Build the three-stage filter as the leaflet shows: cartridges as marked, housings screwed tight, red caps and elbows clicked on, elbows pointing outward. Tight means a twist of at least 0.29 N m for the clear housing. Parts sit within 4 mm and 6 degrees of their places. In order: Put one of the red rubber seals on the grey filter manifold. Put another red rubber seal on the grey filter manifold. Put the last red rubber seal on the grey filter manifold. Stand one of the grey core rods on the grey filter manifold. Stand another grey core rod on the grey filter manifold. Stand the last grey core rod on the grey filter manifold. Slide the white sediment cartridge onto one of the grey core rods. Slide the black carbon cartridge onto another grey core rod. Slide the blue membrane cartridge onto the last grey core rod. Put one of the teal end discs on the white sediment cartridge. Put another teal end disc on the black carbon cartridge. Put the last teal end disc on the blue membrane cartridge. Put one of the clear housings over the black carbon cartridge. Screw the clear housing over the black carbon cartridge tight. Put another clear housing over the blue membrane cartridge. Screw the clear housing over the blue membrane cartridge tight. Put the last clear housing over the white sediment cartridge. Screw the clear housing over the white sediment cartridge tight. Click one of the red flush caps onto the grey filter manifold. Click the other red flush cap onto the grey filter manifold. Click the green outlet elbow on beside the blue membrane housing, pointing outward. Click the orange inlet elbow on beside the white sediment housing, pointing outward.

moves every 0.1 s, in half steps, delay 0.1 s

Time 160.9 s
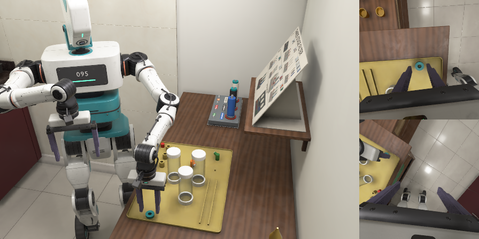C532 R407685483500600500402500481128e339639508 L469738468500600500401500513051e485665542

L497528501501502498500
L499528502
L499520502500500500500
hold
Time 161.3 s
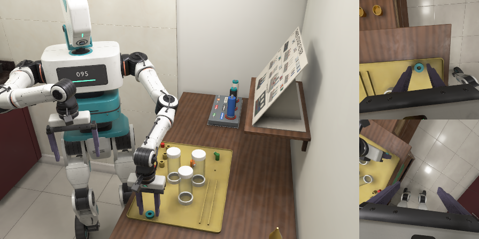C532 R407685483500600500402500481128e339639508 L469742468501600500401501514051e484667542

L500504500
L501500498500500500468
hold
hold
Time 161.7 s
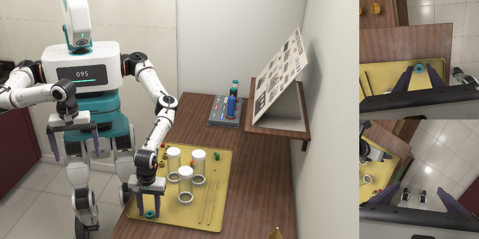C532 R407685483500600500402500481128e339639508 L469743469500600500401500513051e483668542

L500500500
hold
hold
hold
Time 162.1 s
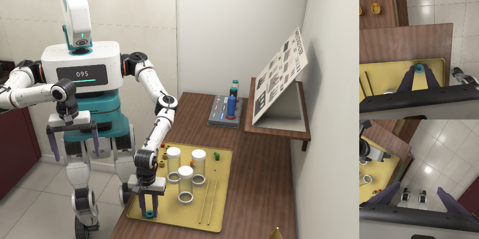C532 R407685483500600500402500481128e339639508 L469743469500600500401500513033e483668542

hold
L500480500
L500456500
L502428501
L501408503
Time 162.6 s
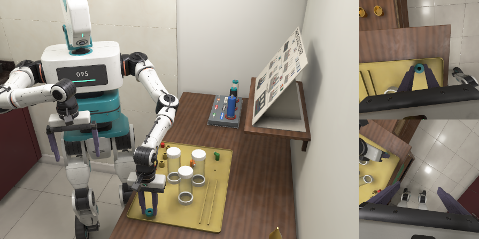C532 R407685483500600500402500481128e339639508 L469739468501600500401501513033e485666542

L504398511e522452504
L510398520502498501500e529448509
L519404535502494501500e537462520
L528414553502494501500e550474534
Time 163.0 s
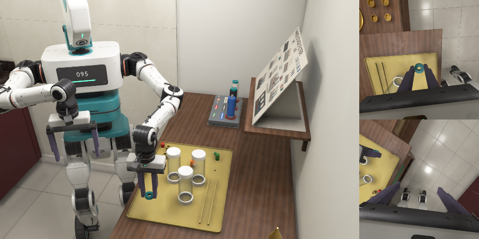C532 R407685483500600500402500481128e339640508 L470717471500600499401501513033e490656543

L539434569502492501500e561480548
L545452583502490501500e568488563
L551468590502490501500e569494574
L552478593502490501500
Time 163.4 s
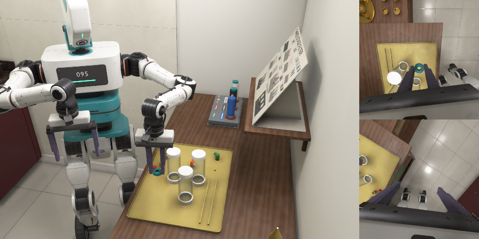C532 R407685483500600500402500481128e339640508 L478701485501600499400501507033e504651554

L551482594504488502500
L553486595504488502500
L553492595502488501500
L553494595503488499500
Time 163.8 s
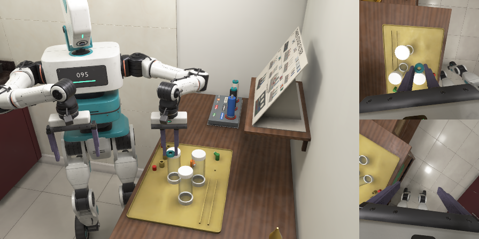C532 R407685483500600500402500481128e339640508 L490697506500600499400500498033e517651573

L553494595502490501500
L553494595502490501500
L553494595502488501500
L553494595504488502500
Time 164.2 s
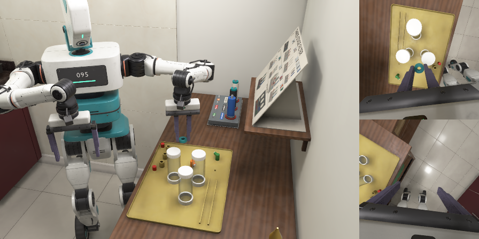C532 R407685483500600500402500481128e339640508 L502695527501600499401501490033e524650595

L553492595502488501500
L551492594502490501500
L551492594502490501500
L554492593503488499500
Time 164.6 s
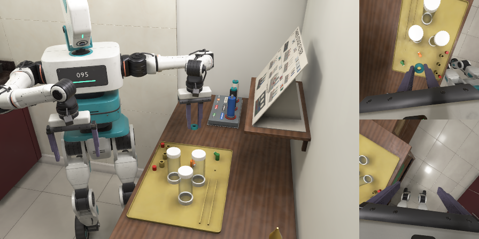C532 R407685483500600500402500481128e339640508 L515693550500600499402500480033e523645625

L554492593503488499500
L551492594502490501500
L551492594500490500500
L554492593501488498500
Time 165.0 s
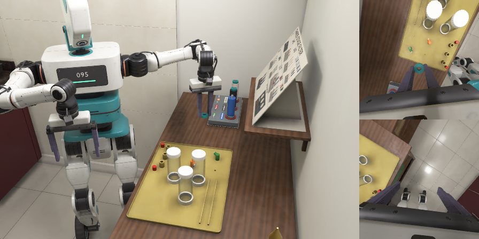C532 R407685483500600500402500481128e339640508 L527691571500600500404500472033e515641646

L554492593501488498500e451470568
L552492593502488501500e450462560
L551492594502488501500
L553492595501490498500
